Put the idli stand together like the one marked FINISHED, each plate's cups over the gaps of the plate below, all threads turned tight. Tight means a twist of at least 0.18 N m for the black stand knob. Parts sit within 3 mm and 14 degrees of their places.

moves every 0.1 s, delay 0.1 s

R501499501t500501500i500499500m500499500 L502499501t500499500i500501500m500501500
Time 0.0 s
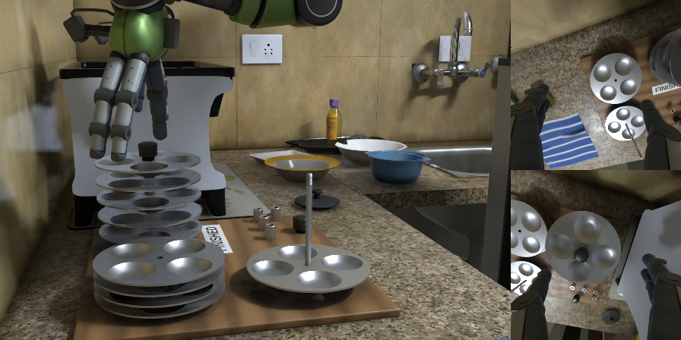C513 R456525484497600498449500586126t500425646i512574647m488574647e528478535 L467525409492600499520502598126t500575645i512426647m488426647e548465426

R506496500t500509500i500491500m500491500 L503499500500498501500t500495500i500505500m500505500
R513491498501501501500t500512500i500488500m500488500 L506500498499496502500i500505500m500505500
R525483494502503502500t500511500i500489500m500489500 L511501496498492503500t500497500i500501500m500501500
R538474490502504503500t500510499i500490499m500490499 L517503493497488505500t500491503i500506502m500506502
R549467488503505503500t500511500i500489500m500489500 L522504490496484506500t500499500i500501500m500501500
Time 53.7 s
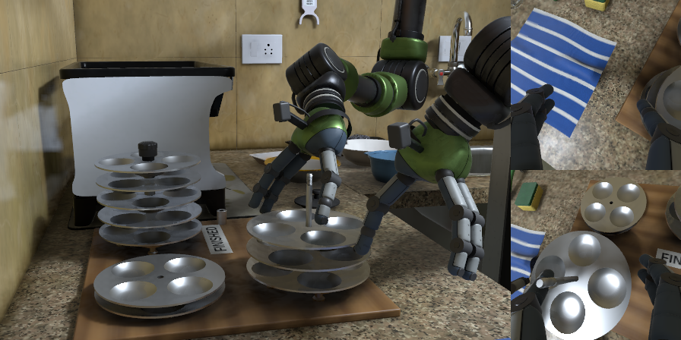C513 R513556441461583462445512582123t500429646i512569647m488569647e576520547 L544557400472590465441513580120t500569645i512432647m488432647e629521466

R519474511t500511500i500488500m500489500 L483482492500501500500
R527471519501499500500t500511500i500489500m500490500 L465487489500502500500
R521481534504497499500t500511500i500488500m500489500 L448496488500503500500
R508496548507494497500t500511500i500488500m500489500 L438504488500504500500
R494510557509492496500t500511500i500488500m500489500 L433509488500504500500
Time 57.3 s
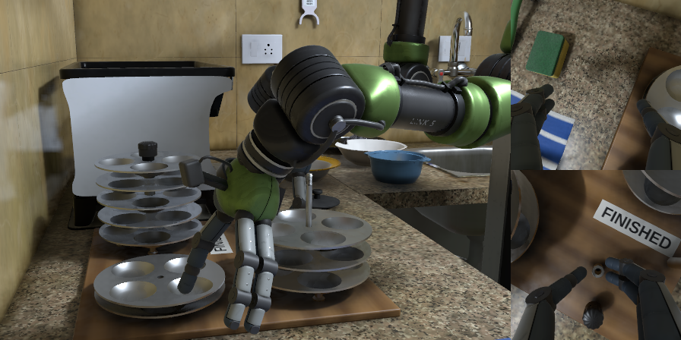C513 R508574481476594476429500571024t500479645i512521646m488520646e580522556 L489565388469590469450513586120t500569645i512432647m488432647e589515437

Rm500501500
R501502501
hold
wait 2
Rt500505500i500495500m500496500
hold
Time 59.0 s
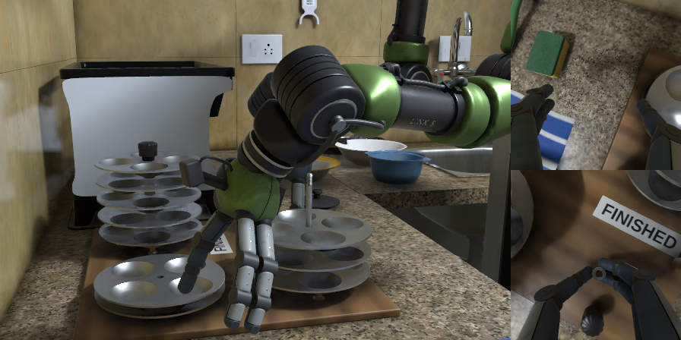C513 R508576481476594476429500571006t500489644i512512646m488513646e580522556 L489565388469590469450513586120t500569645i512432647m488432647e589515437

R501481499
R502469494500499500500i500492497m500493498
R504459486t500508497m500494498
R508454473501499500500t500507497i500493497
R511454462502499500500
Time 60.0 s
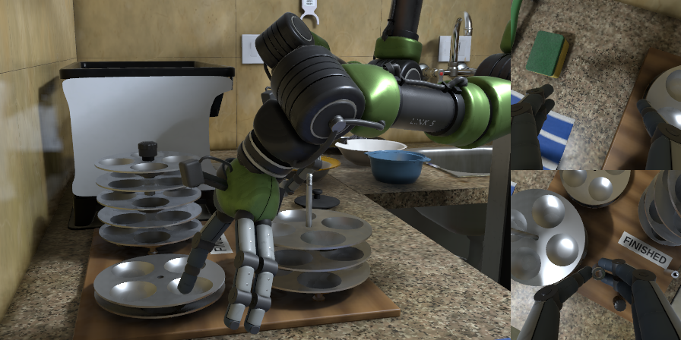C513 R513551461476595478428498570007t500488645i512512646m488513646e572520545 L489565388469590469450513586120t500569645i512432647m488432647e589515437

R515459446502499500500t500506498m500496498
R514462450502499500500
R513467456t500505498i500495498
R510482468501499500500
R507496480t500506498i500494498
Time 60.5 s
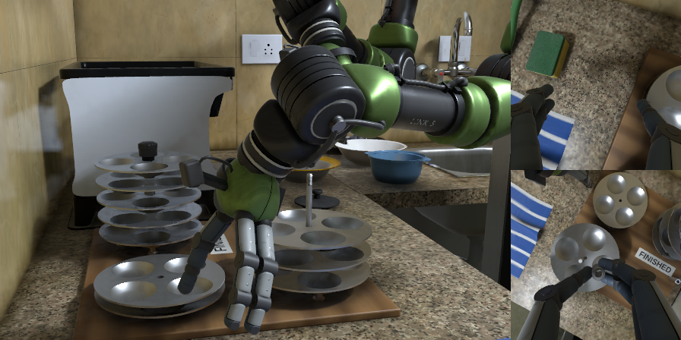C513 R518536440476595481427495569007t500488645i512512646m488513646e564513528 L489565388469590469450513586120t500569645i512432647m488432647e589515437

R504503490
Rm500495499
hold
R501500501
hold
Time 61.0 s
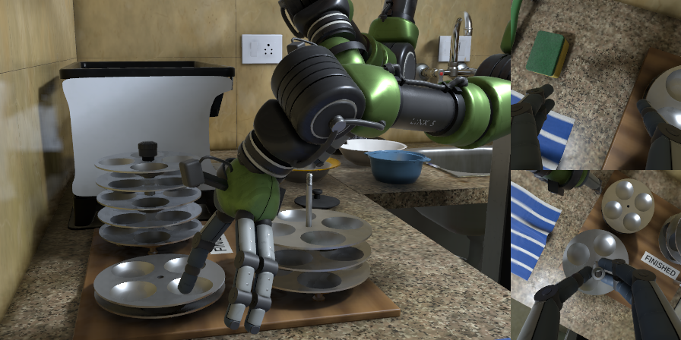C513 R519535434477596482427495568007t500488645i512512646m488513646e563512525 L489565388469590469450513586120t500569645i512432647m488432647e589515437

Rt500505498i500495498m500496498
Rt500504498
Ri500496499m500497499
Rm500497499
Rt500506498i500495498m500496498
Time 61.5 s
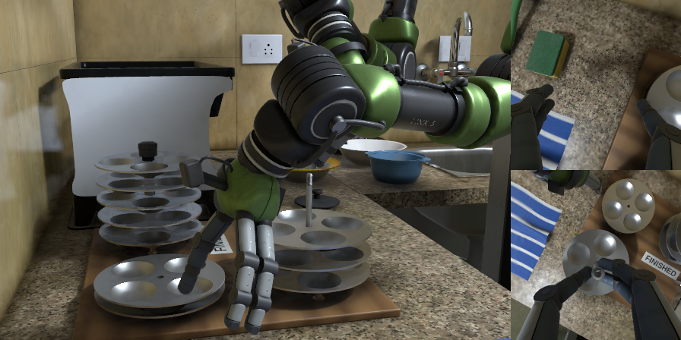C513 R520535434477595482427495568008t500488645i512512646m488513646e563512525 L489565388469590469450513586120t500569645i512432647m488432647e589515437

Rt500507498i500493498m500495498
hold
R501500501i500493497m500494498
R500501501501500498500i500494497m500495498
R500502502502500497500t500505498i500495498m500496499
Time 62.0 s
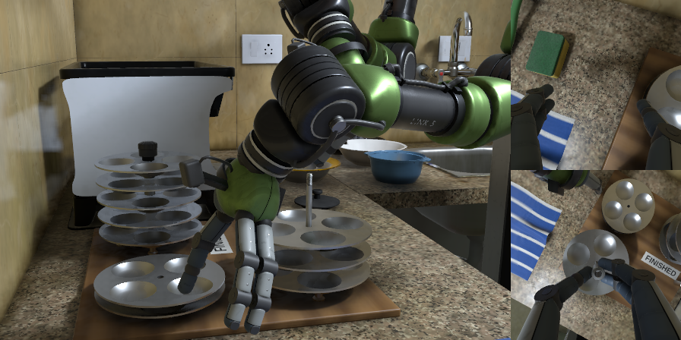C513 R520535434477595482427495568007t500488645i512512647m488513646e563512525 L489565388469590469450513586120t500569645i512432647m488432647e589515437

R500503502i500496499
R501504501t500504499m500497499
R501504501
R501504501t500503499
R501504502i500497499m500497499
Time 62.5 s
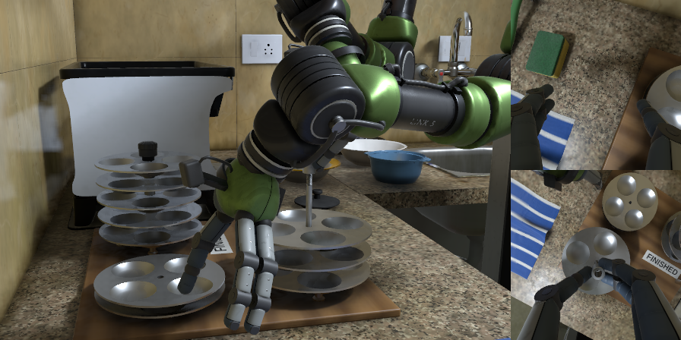C513 R519537434479596484427496568008t500488645i512512647m488513646e563511524 L489565388469590469450513586120t500569645i512432647m488432647e589515437

R501503502t500502499m500498499
Ri500498499
Rm500499499
R500500501
Rt500504498i500496498m500497499
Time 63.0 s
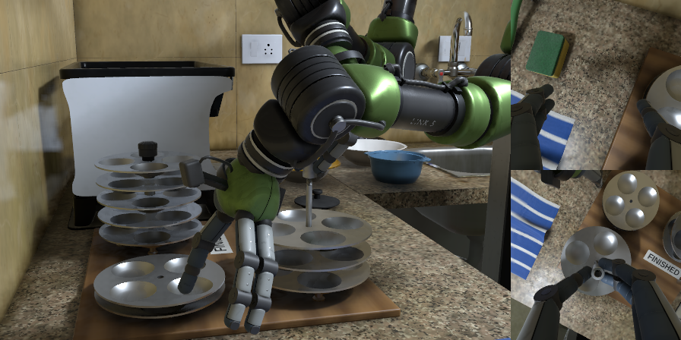C513 R520538434479596484427496568009t500487645i512512646m488513646e563511524 L489565388469590469450513586120t500569645i512432647m488432647e589515437

Rt500505498i500495498m500496499
Rt500506498i500494498m500495499
R501500501t500508497i500493498m500494498
R501505501
R501512502t500507498
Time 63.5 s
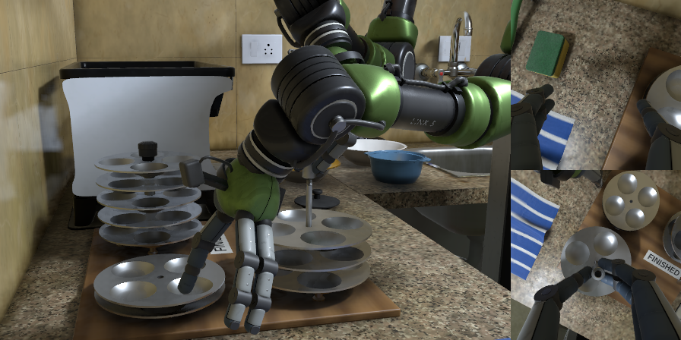C513 R519538434479596483427496568007t500488645i512512646m488513646e563511524 L489565388469590469450513586120t500569645i512432647m488432647e589515437

R501521502t500506498i500494498m500495498
R501528502t500505498i500495498m500496498
R501533502t500504499i500496499m500497499
R501535501t500503499
R501529501i500497499
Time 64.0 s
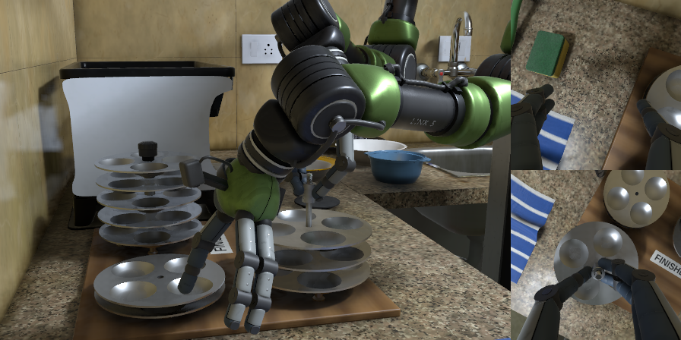C513 R519548434479596484427496568008t500488645i512512647m488513646e564512526 L489565388469590469450513586120t500569645i512432647m488432647e589515437

R501521501t500503499m500498500
R501512501t500502499
Ri500498499m500498499
Rm500499499
Rt500502499
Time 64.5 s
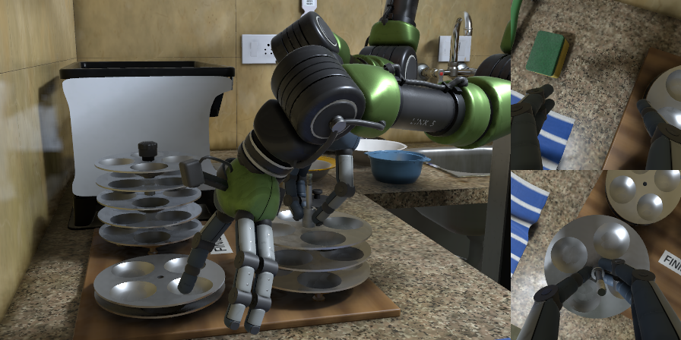C513 R520555434479596484427496568008t500487645i512512647m488513646e565513527 L489565388469590469450513586120t500569645i512432647m488432647e589515437

R501500502t500503499i500497499m500498499
Rt500504499i500496499m500496499
Rt500506498i500495498
Rm500496499
Rt500505498
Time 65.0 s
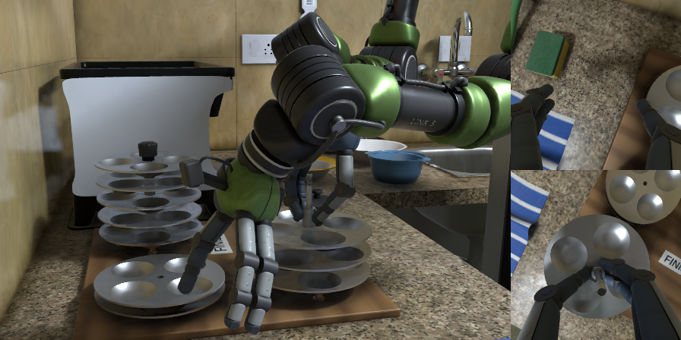C513 R520555434479596483427496568008t500488645i512512646m488513646e565513527 L489565388469590469450513586120t500569645i512432647m488432647e589515437

Rt500504499
Ri500496499m500497499
Rt500503499
Rt500503499i500497499m500498499
R500499501t500501500i500499500m500499500
R500498501t500499500i500501500m500501500
R500497501t500498500i500502500m500502500
R501496501t500497500i500503500m500504500
R501489501t500496500i500504500m500505500
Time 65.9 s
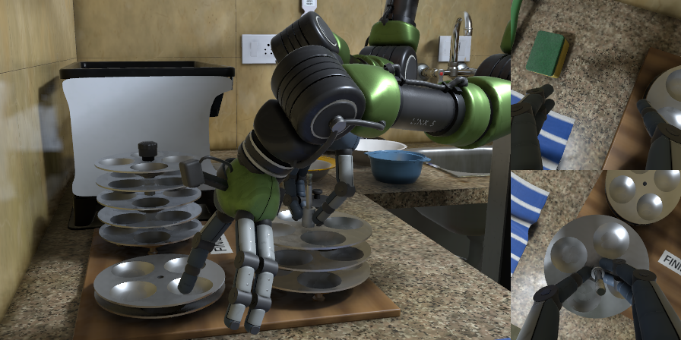C513 R519555434479596484427496568011t500486646i512514647m488514646e565513527 L489565388469590469450513586120t500569645i512432647m488432647e589515437

R500479501t500488500i500512500m500512500
R496464501499501500500t500480500i500519500m500519501
R489454501498502501500t500475500i500525500m500525501
R472465500495506502500t500473500i500528500m500528500
R454484499493509504500t500472499i500528499m500529499
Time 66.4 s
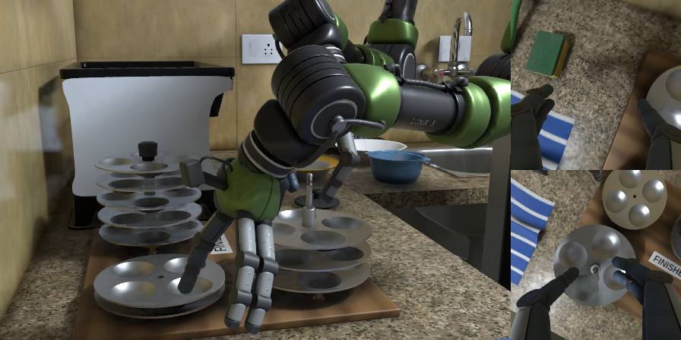C513 R517544434478596482428496569056t500463646i512535647m488537647e564512526 L489565388469590469450513586120t500569645i512432647m488432647e589515437

R442504499491511504500t500475500i500526500m500525500
R436516499489512505500t500479499i500520499m500519499
R434522499489512506500i500513499m500511499
R434525499488513506500
R434526499488513506500t500498500
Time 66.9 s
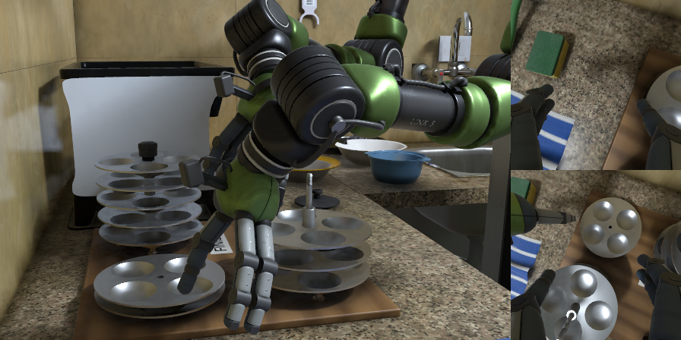C513 R494547433470592474439502579120t500430645i512568647m488568647e557510526 L489565388469590469450513586120t500569645i512432647m488432647e589515437

R434527499488513506500m500501500
R438528500489512506500
R444528500491511506500
R460527501493508505500
R476524501
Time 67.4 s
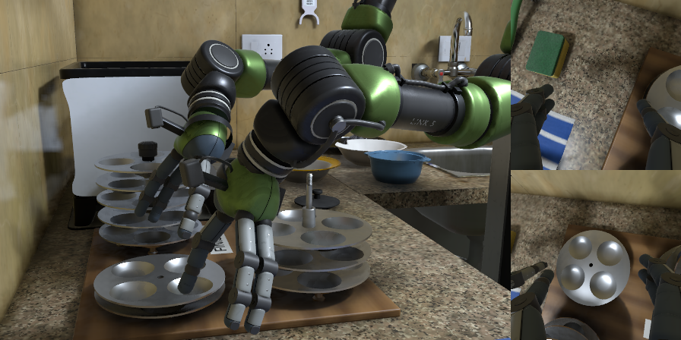C513 R469558432459585468452510587123t500429645i512569646m488569646e548505524 L489565388469590469450513586120t500569645i512432647m488432647e589515437

R490517501
hold
hold
hold
hold
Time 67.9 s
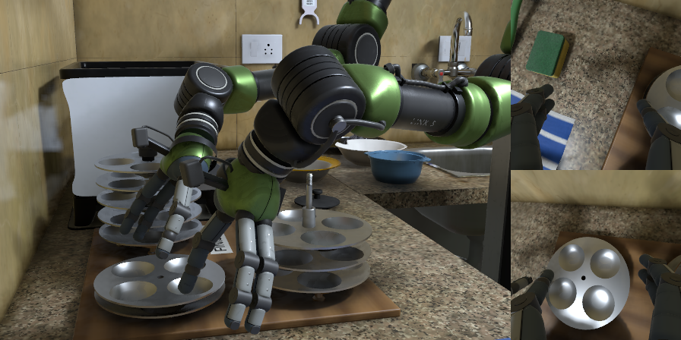C513 R464563432456583467454511588123t500429645i512569646m488569646e544503523 L489565388469590469450513586120t500569645i512432647m488432647e589515437

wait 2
R501503502 L501503501
R501507502 L501507501
R501512502 L501512501
R500514501 L501514502
R501515501 L501514502
